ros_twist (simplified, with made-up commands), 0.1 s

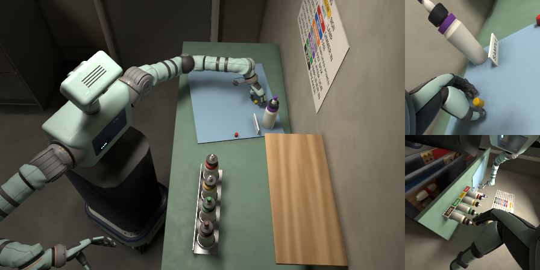R 406 -376 248, 84 9 -53, -10 99 0, 81, tips 13 -10 103, 18 89 104, 3 90 105. L 469 624 28, 0 0 -100, -100 9 0, 31, tips 12 -18 105, 20 -61 105, 5 -61 105. Base. Camera 791 -420 1306, -29 47 -83, 85 53 0

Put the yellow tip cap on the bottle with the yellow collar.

right_twist: {linear: {x: 0.000, y: 0.000, z: 0.000}, angular: {x: 0.00, y: 0.00, z: 0.00}}
right_gripper: {position: 0.081}
right_thumb: {thumb_x: 0.000, thumb_y: 0.000, thumb_z: 0.000}
right_index: {index_x: 0.000, index_y: 0.000, index_z: 0.000}
right_middle: {middle_x: 0.000, middle_y: 0.000, middle_z: 0.000}
left_twist: {linear: {x: 0.000, y: 0.000, z: 0.000}, angular: {x: 0.00, y: 0.00, z: 0.00}}
left_gripper: {position: 0.031}
left_thumb: {thumb_x: 0.000, thumb_y: 0.000, thumb_z: 0.000}
left_index: {index_x: 0.000, index_y: 0.000, index_z: 0.000}
left_middle: {middle_x: 0.000, middle_y: 0.000, middle_z: 0.000}
cmd_vel: {linear: {x: 0.000, y: 0.000}, angular: {z: 0.00}}
